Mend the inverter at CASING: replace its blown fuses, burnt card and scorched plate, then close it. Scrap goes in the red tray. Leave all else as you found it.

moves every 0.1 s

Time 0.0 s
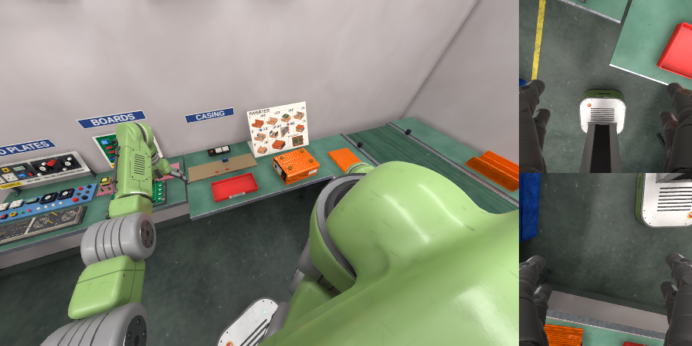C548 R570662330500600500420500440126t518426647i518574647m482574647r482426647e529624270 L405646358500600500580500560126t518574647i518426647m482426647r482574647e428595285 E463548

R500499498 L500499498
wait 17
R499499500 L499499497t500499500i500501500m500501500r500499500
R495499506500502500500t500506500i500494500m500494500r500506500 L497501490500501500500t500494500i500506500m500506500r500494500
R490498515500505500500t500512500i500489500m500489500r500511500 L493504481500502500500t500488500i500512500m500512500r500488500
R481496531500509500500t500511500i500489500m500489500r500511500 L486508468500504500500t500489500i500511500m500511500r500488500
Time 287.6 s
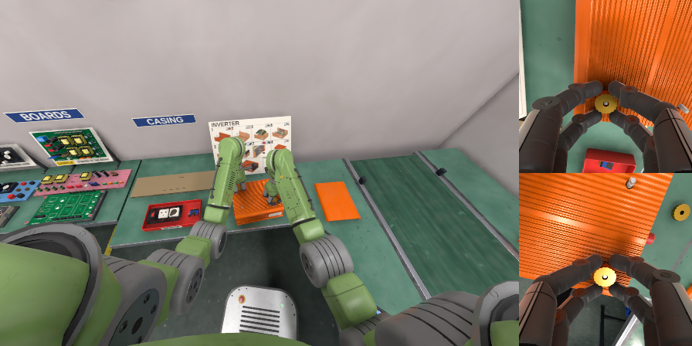C552 R515676346500600500584500555005t519490646i518511646m482510647r482489647e537621273 L473676362500600500539500408004t519509647i518490647m482490647r482512646e459640291 E507552

R501500498500463500500t500505500i500496500m500495500r500505500 L500499499501463500500t500494500i500505500m500505500r500495500
R500500498500477500500t500505500i500496500m500495500r500505500 L501499498501477500500i500505500m500505500
R500499499500490500500t500499500i500496500m500496500r500505500 L501499498500490500500i500505500m500505500r500495500
Rt500498500i500495500 Lt500498499i500502499m500502499r500499500
Rt500504498i500495498m500494497r500506497 Lt500492496i500511495m500510495r500491496
Rt500510496i500491495m500488494r500512494 Lt500488494i500516492m500515492r500485493
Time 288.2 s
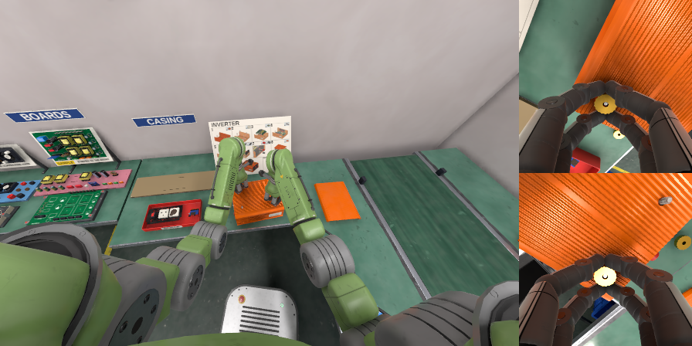C552 R515676346500600500565500576000t519492647i518506647m482507647r482494647e537620273 L473676362500600500564500423000t519505647i518493647m482494647r482507647e459641291 E507552

R500499499500506500500t500513495i500487493m500483492r500516492 L500499499500506500500t500491496i500512495m500511495r500489495
R500499499500517500500t500509496i500489494m500486493r500513493 L500499499500517500500t500490495i500514493m500513494r500488494
R501499499501530500500t500510495i500487493m500484492r500515492 L500499499500530500500t500489494i500516492m500513494r500488494
R501499499501543500500t500511495i500486493m500483492r500516492 L500499499500543500500t499490495i500515492m500514493r500486493
R500499499500551500500m500483491 L500499499500551500500
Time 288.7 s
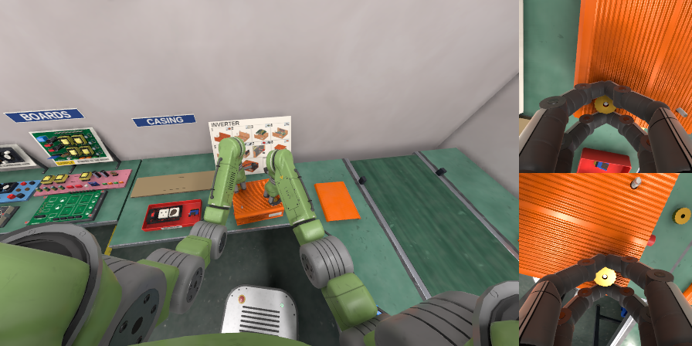C552 R515676346500600500591500543000t519495646i518506646m482506647r482495646e537622273 L473676362500600500526500403000t519503646i518495646m482498645r482505646e459640291 E507552

R500499499500554500500t499512494i500484492m500481490r500518490 L500499499500554500500t499488494i500518491m500515492r500484492
R500499499500555500500t499514493i500482490m500479488r500520489 L500499499500555500500t500487493i500520489m500518490r500481490
R500499499500554500500t499515492i500480489m500477487r500522487 L500499498500554500500t500485492i500522488m500520489r500479488
R500499499500554500500 L500499499500554500500
R500499499501554500500t500515492 L500499499500554500500m500519489
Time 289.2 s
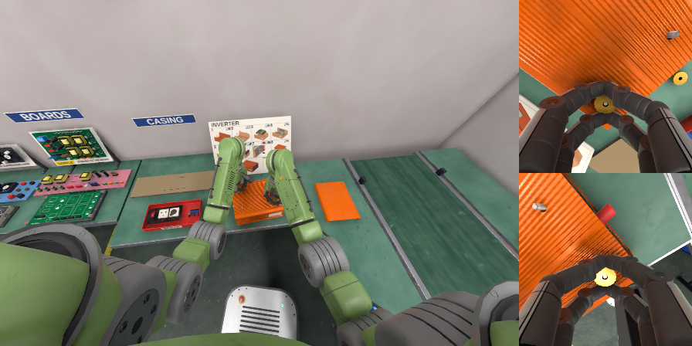C552 R515676346500600499584500445000t519496646i518506646m482505647r482495646e536626273 L473676362500600500431500427000t519502646i518495647m482498645r482506646e458638291 E507552

R500499499501554500500 L500499499501554500500
R500499499500554500500 L500499499500554500500
R500499499500554500500 L500499499500554500500
R500499500500554500500 L500499499500554500500
R500499499500554500500 L500499499500554500500i500524486
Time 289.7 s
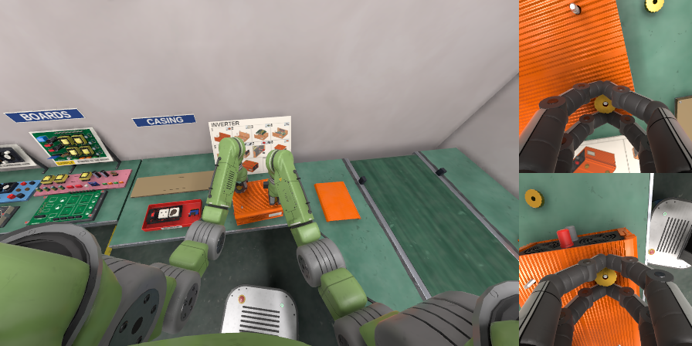C552 R515676346500600500497500400000t519496646i518506646m482505647r482495646e536631274 L473676362500600500402500521000t519501645i518493647m482498645r482507646e458635290 E507552

R501499499500554500500 L500499499500554500500
R501500499500554500500 L500499499500554500500
R501500499500554500500 L500500499501554500500
R501499499500554500500 L500500498501554500500t499487493i500525486m500519489r500478488
R501499499500554500500 L500499498500554500500
